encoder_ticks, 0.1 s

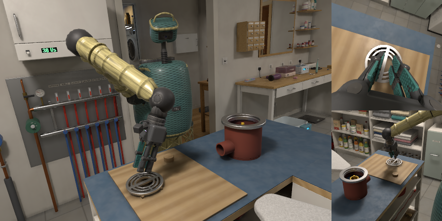R joints 138 33 30 101 104 73 124, 775 -349 88, 9 -41 -91, -98 -21 0, 23. Torso joints 517. Camera 1431 -457 465, -92 29 -28, 32 94 -8
3617,2420,2392,3200,3236,2877,3460,23,517

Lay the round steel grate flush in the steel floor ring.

3604,2423,2384,3200,3224,2863,3464,23,517
